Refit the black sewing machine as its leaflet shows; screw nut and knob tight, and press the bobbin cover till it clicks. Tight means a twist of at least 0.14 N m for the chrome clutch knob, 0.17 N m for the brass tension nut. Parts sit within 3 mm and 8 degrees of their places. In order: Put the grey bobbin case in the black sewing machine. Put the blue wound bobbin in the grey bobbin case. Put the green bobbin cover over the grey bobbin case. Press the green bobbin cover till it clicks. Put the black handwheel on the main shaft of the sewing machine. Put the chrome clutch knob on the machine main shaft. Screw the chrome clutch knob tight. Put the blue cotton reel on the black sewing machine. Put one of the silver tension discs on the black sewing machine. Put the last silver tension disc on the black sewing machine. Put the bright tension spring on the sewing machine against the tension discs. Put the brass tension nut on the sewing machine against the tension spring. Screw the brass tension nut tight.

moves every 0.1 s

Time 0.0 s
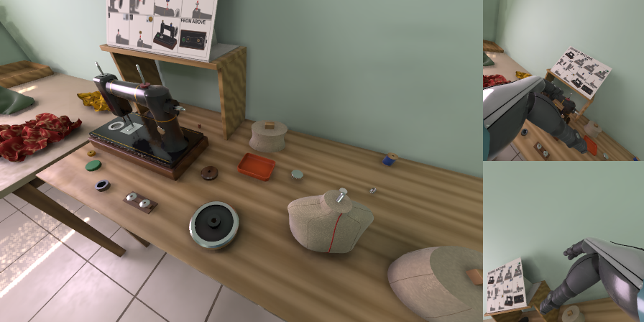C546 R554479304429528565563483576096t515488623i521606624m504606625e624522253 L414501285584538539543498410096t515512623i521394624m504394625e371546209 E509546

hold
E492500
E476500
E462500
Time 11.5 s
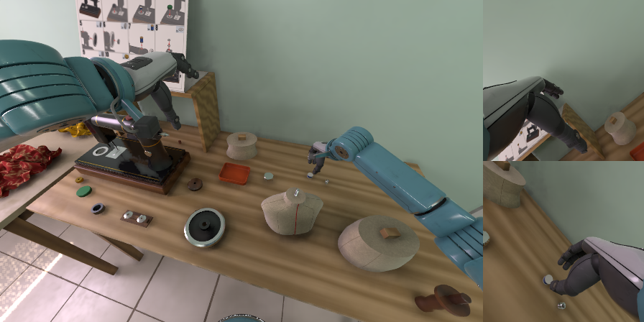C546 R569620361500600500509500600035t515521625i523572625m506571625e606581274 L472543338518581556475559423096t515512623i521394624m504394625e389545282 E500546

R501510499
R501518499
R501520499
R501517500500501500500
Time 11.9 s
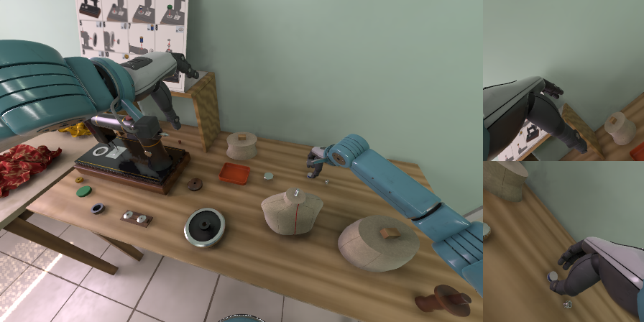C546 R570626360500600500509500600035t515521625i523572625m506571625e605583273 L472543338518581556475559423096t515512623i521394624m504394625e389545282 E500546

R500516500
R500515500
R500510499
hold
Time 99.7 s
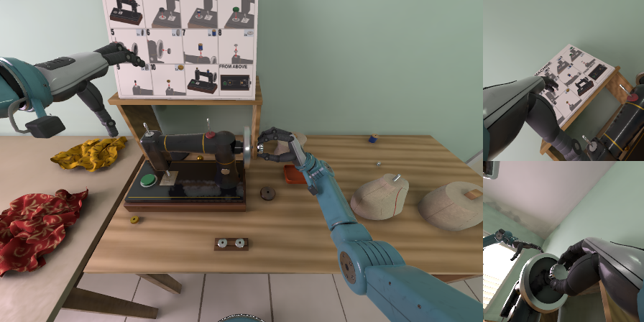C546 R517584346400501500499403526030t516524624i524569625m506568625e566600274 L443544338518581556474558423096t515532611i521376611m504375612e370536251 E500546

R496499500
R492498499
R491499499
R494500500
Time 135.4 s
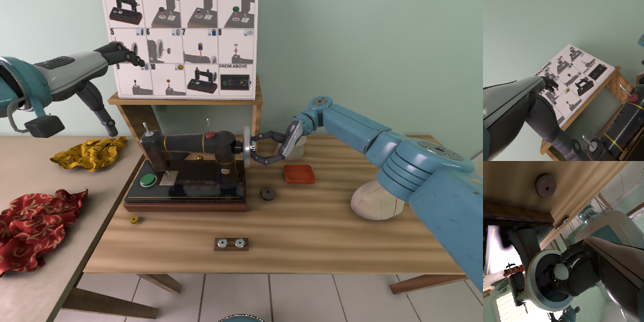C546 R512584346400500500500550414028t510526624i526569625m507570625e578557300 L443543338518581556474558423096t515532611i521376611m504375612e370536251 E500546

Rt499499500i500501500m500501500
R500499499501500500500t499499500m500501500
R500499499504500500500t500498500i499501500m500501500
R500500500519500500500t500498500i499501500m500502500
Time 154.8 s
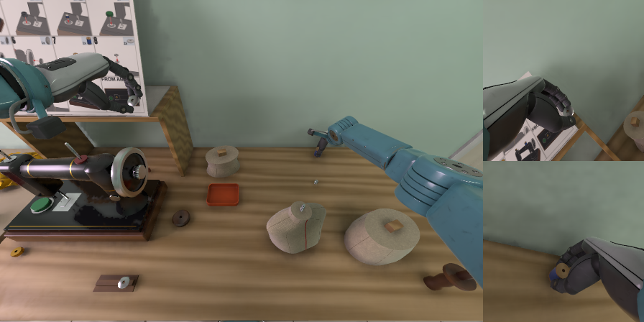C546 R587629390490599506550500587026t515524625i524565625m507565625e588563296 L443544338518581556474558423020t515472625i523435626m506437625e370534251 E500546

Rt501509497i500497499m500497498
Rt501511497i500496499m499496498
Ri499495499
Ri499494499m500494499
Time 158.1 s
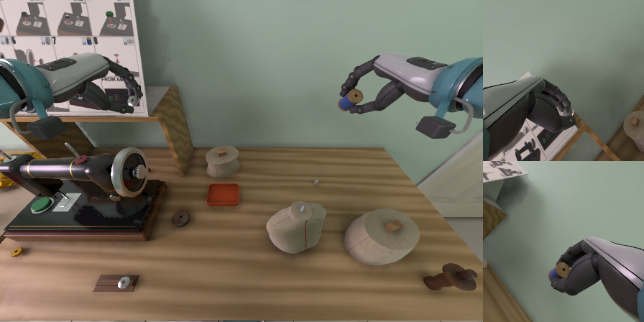C546 R560544338482581556474442577023t515527624i524565626m506564626e634537252 L443544338518581555474558423020t515472625i523435626m506437625e370534251 E500546

B499504500
B498513500
B495525500
Rt499509498 B493538500
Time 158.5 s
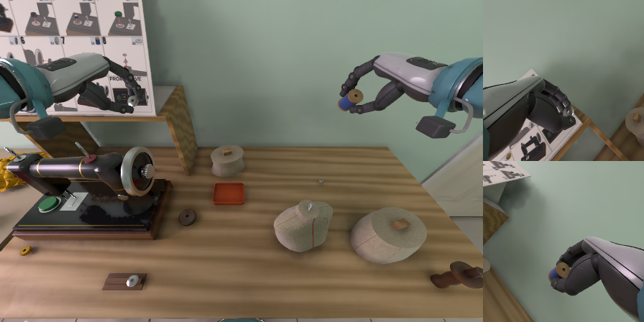C546 R560544338482581556474442577023t515527624i524565626m506564626e633537252 L443544338518581555474558423020t515472625i523435626m506437625e369534250 E500546

B491548500
B489556499
B488560499
B489561499
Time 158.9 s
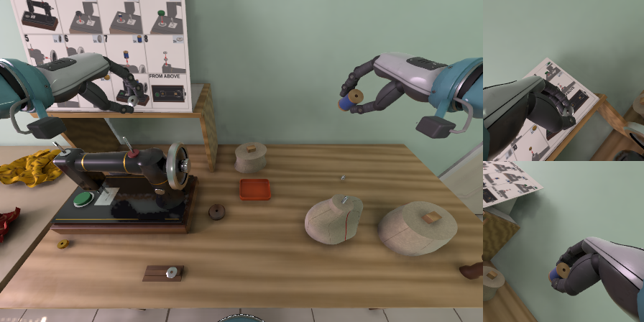C546 R561544338482581556474442577023t514526624i524564626m506565626e637537253 L443544338518581556474558423020t515472625i523435626m506437625e373534251 E500546

B489558500
B490553500
B491545500
R501500500 B494535500
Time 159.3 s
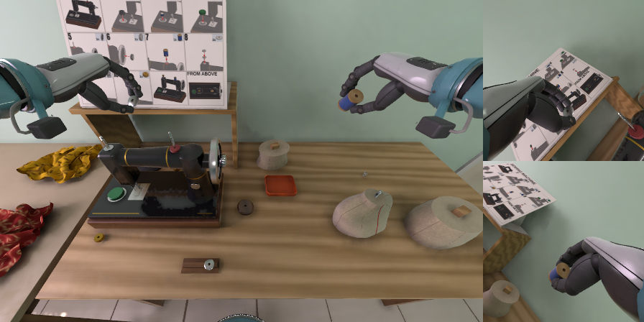C546 R561543338482581556474442577023t514526624i524564626m506565626e636537253 L443544338518581556474559423020t515472625i523435626m506437625e372534251 E500546

Rt501510498 B496523500
hold
hold
hold
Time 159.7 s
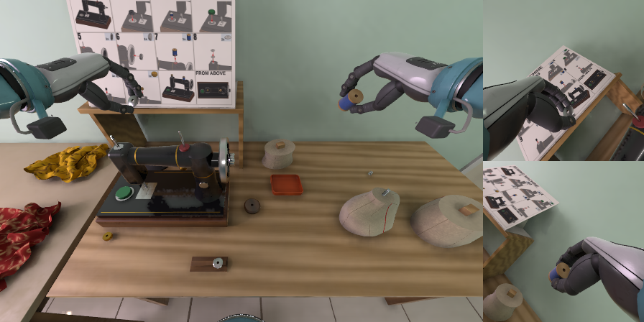C546 R560544338482581556474442577023t514526624i524564626m506565626e633537252 L443544338518581555474558423020t515472625i523435626m506437625e369534250 E500546

hold
hold
hold
hold
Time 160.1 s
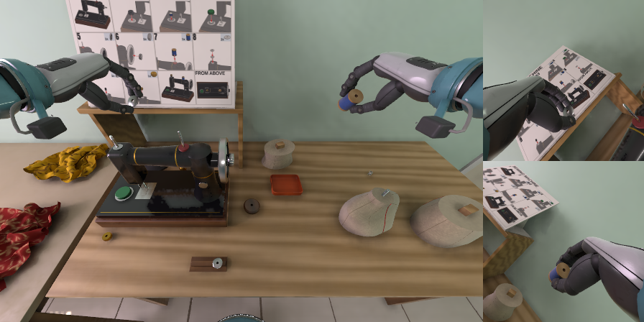C546 R560544338482581556474442577023t514526624i524564626m506565626e634537252 L443544338518581556474558423020t515472625i523435626m506437625e370534251 E500546

hold
hold
R483500499497501500500
R465500499494501500500t502510498i499494498
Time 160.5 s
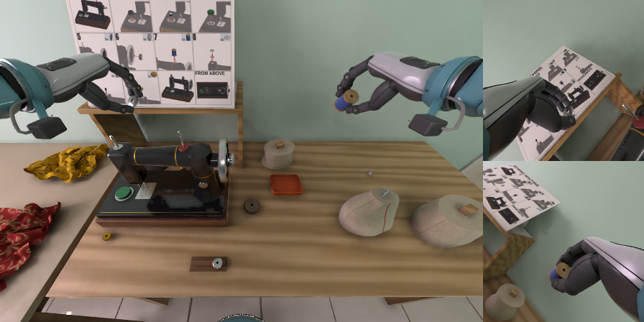C546 R556544338482583553475444579023t514526624i524564626m506565626e633537255 L443544338518581556474558423020t515472625i523435626m506437625e370534251 E500546

R452499499491501499500
R448499498490502499500
R445499497490502499500e459483554
R444499498490501499500e454481549
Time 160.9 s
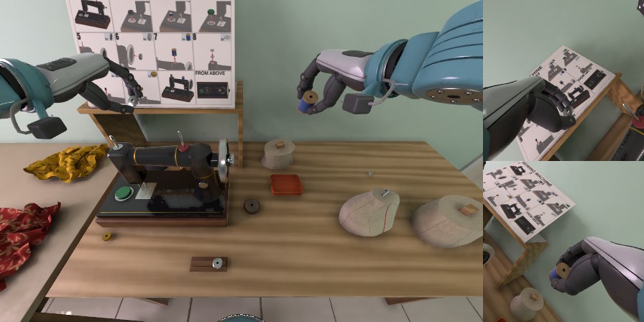C546 R534544337484590542476456586023t515526624i524564625m506564625e619533277 L443544338518581555474558423020t515472625i523435626m506437625e370534251 E500546

R444499498490501499500e450480543
R445500498490502499500e449482537
R445499498490502499500
R445499498490501499500
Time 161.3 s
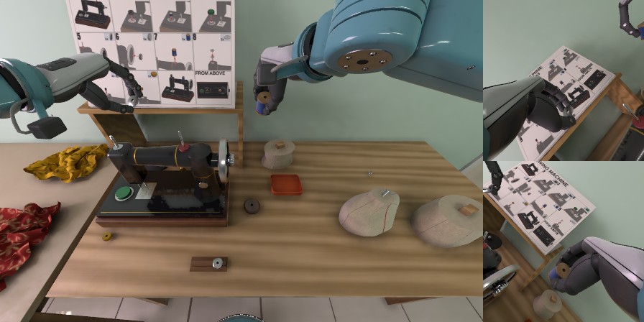C546 R511544336487595528478470593023t515526624i524564625m506564625e597525293 L443544338518581556474558423020t515472625i523435626m506437625e370534251 E500546

R445499498490501500500
R445500498490502500500
R445500498491502499500e443489510
R446500498491501499500e443490505
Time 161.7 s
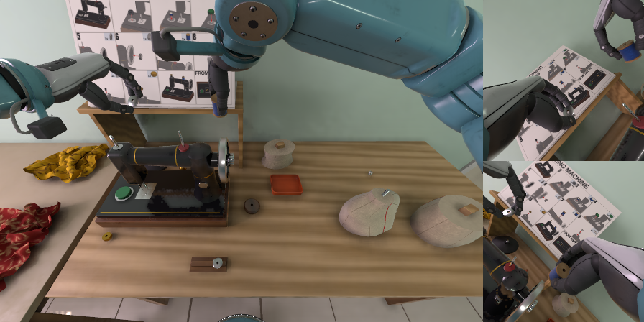C546 R488544334489598514480484597023t515526624i524564625m506564625e573520300 L443544338518581555474558423020t515472625i523435626m506437625e370534251 E500546

R446500498490501500500e445491500
R449501498491501500500e448488495
R458506498493501500500e459486492
R469512499495501500500e472488492 Le500499500
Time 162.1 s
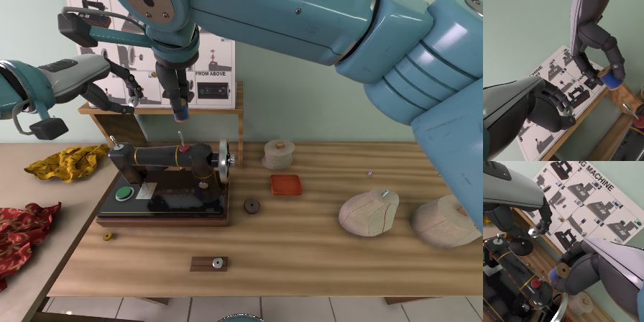C546 R470546333490599502481496598023t515526624i524564625m506564625e551516299 L443544339518581555474558423020t515472625i523435626m506437625e370534251 E500546

R484518500e488493495
R495522500e500498499
R500515501500500501500e503498500
R500505500
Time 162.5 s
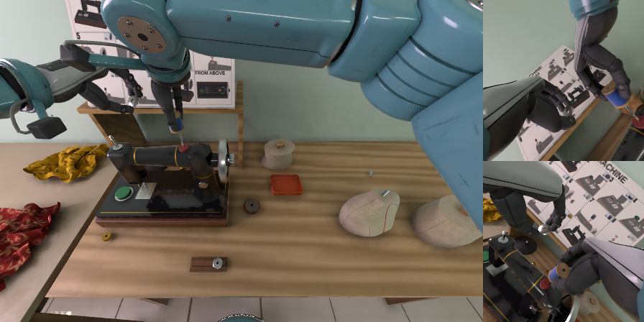C546 R466553333489599500482498598023t515526624i524564625m506564625e548513297 L443544338518581555474558423020t515472625i523435626m506437625e370534250 E500546

hold
hold
hold
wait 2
R501500501
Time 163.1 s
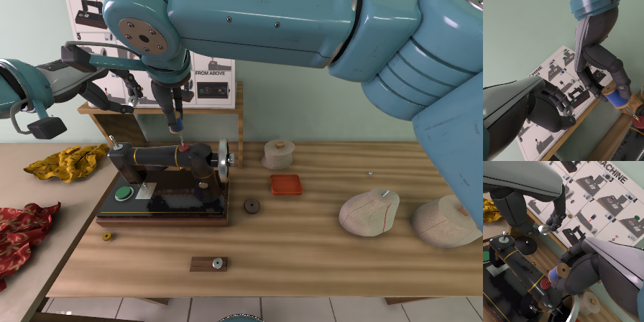C546 R466553333489599500482498598023t515526624i524564625m506564625e548513297 L443544338518581555474558423020t515472625i523435626m506437625e370534251 E500546

hold
R501500500
hold
hold
hold
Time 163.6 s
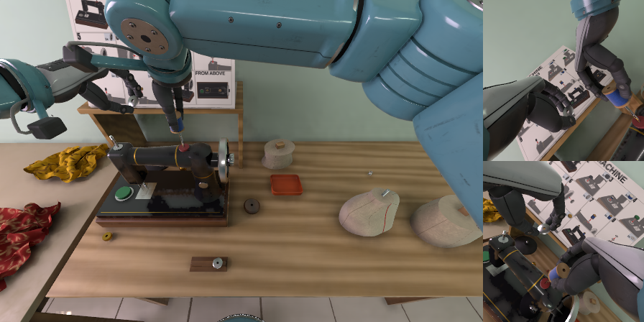C546 R466553333489599500482498598023t515526624i524564625m506564625e548513297 L443544338518581555474558423020t515472625i523435626m506437625e370534251 E500546

R501503502
R501505503
R501507502
R500507500
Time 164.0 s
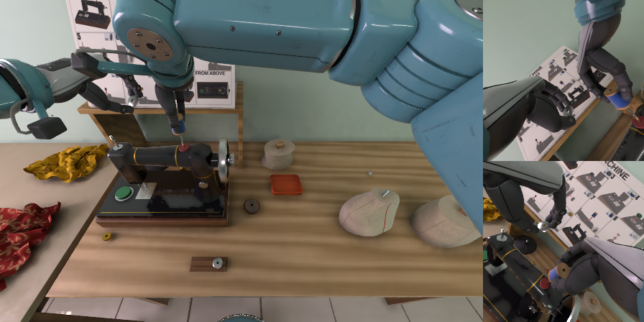C546 R466555334489599500482498598023t515526624i524564625m506564625e549514298 L443544338518581555474558423020t515472625i523435626m506437625e370534250 E500546

R500509500
R500513500
R500516500
R500518500
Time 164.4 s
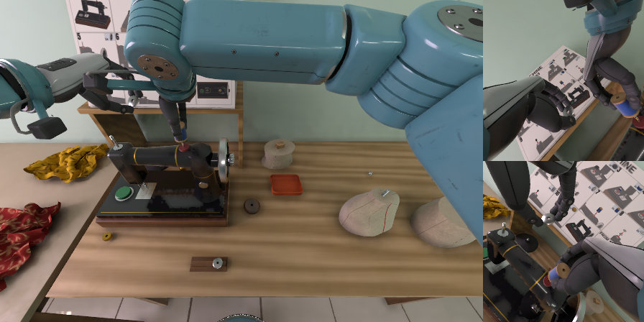C546 R466560334489599500482498598023t515526624i524564625m506564625e549517299 L443544338518581555474558423020t515472625i523435626m506437625e370534251 E500546

R500518500
R500518500
R500511500
hold
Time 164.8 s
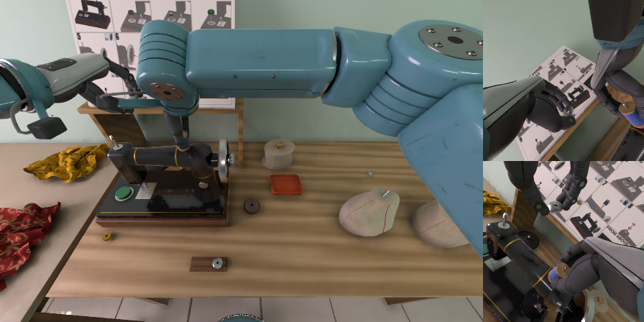C546 R466566334489599500482498598023t515526624i524564625m506564625e549520300 L443544338518581556474558423020t515472625i523435626m506437625e370534251 E500546

hold
Rt501508498i499496499m500497499
Rt500503500i500499500m500499500
Rt500499500i500501500m500501500
Rt500499500i500501500m500501500
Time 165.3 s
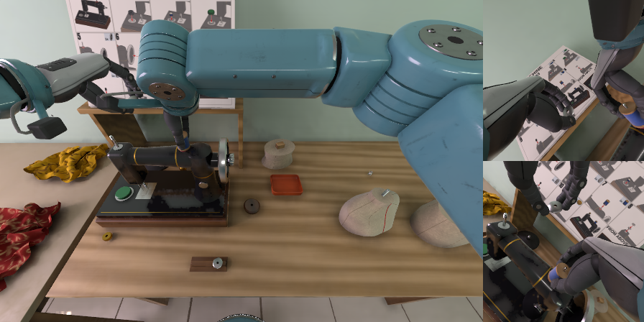C546 R466566334489599500482498598025t515525624i524565625m506565626e549520300 L443544338518581556474558423020t515472625i523435626m506437625e370534251 E500546

Rt500498500i500502500m500502500
Rt500498500i500502500m500503500
Rt500495500i500507500m500507500
Ri500507500m500507500
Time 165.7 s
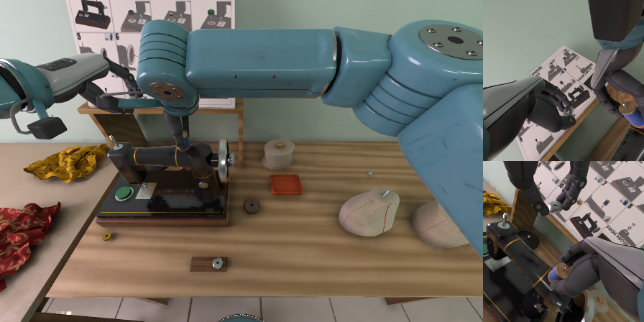C546 R466566334489599500482498598034t515521624i524570626m506570626e549520300 L443544338518581555474558423020t515472625i523435626m506437625e370534251 E500546

Rt500497500
hold
hold
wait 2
R500487500 L493502499494501502500
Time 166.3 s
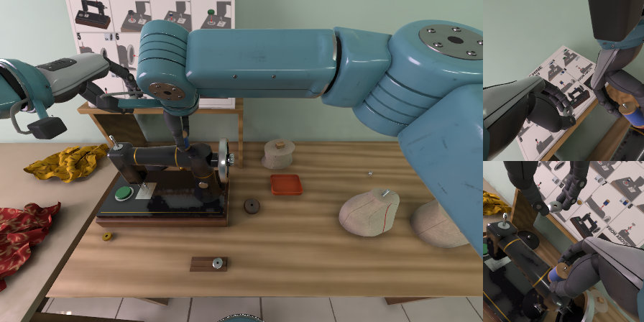C546 R466566333489599500482498598039t515519624i524574626m506574626e549520300 L443544338518582555474558423020t515472625i523435626m506437625e370534251 E500546

R500474500 L486505498487502504500
R500466500e498481494 L482505498484503505500e499497499
R502467500 L483506498484504506500e501495503
R514473501503500500500 L483506498484504506500
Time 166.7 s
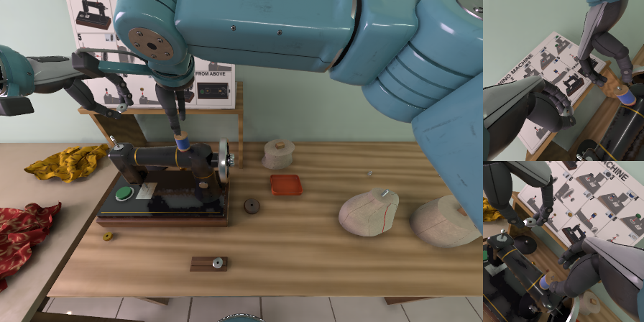C546 R467553334489599500482498598039t515519624i524574626m506574626e549514298 L436548337514593534466537413020t515472625i523435626m506437625e370534251 E500546

R528481501505499500500 L484506497484503506500
R542490501508499501500 L485506498484503505500
R551494502509499501500 L486507499484503505500
R554497501510498500500 L486507499484503506500
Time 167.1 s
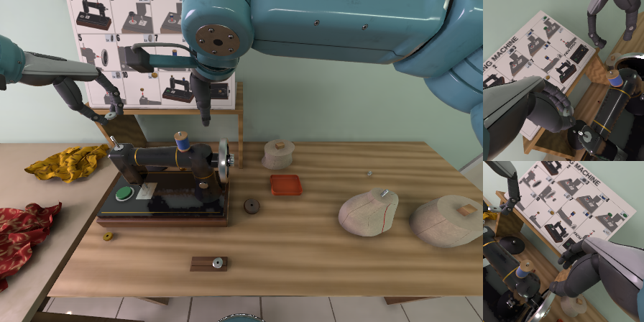C546 R485549335488598512481485597039t515519624i524574626m506574626e566512298 L429551335508599512460514409020t515472625i523435626m506437625e371531255 E500546

R554497501510498500500e556501491 L488508499485503506500
R554498502509498500500e556502486 L489511498489502504500e502495507
R555497502509499500500 L490516498494501502500e499499499
R554496501510499501500 L493519498
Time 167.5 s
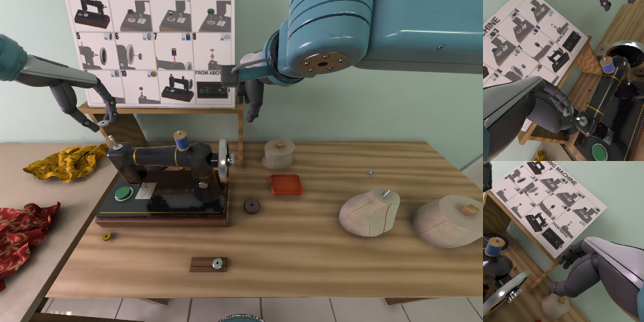C546 R505547335487596525478473594039t515519624i524574626m506574626e590512292 L425554334503600498457500410020t515472625i523435626m506437625e373529257 E500546

R554498501510498501500 L497522499499500501500
R554499502509498500500 L499515500
R555498502509499500500e550516465
R554497501510499500500e547517460
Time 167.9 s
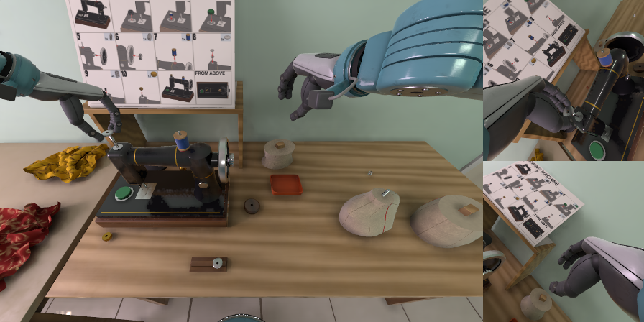C546 R531546337484590540477458587039t515519624i524574626m506574626e613520281 L424561334502600497457499410020t515472625i523435626m506437625e372532256 E500546

R554497501510498500500e545521455
R554499502509498501500e539523452
R553497503509499501500
R546497501509499500500
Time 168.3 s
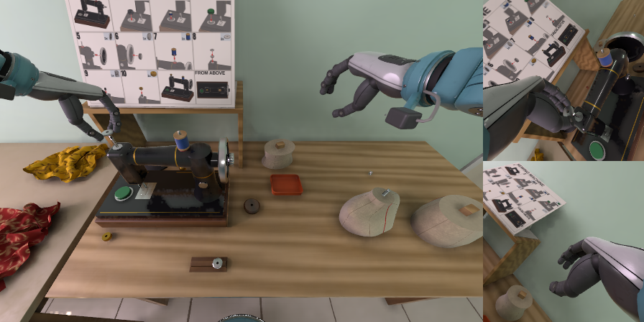C546 R550544338483585550475447581039t515519624i524574626m506574626e629529260 L424560333502600497457499410020t515472625i523435626m506437625e372531256 E500546

R537498501507499500500
R522500501
R508500501501500500500
hold
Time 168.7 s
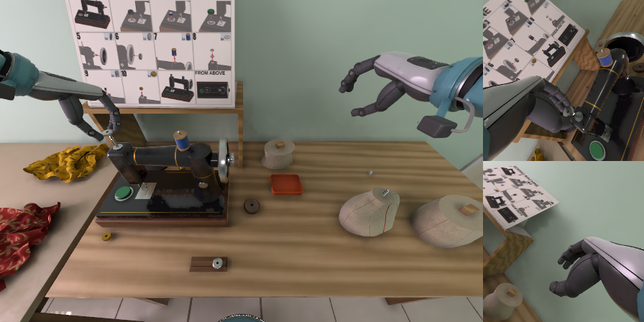C546 R561544338482581555474442577039t515519624i524574626m506574626e634533251 L424560333502600497457499410020t515472625i523435626m506437625e372531256 E500546

hold
R500500500
hold
L501500500500500499500
L501503500499500497500
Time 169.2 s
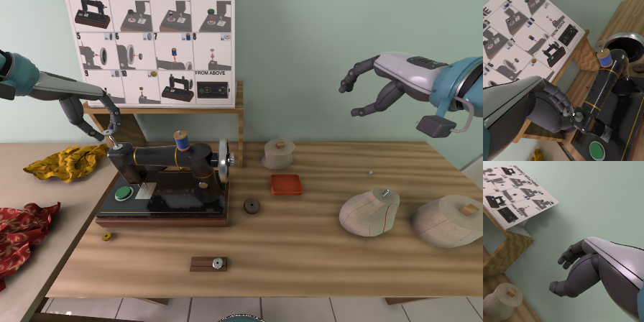C546 R561544338482581555474442577039t515519624i524574626m506574626e634533251 L424560333503600497457499410020t515472625i523435626m506437625e372531256 E500546

L501505500498500496500
L500504500499500497500
hold
hold
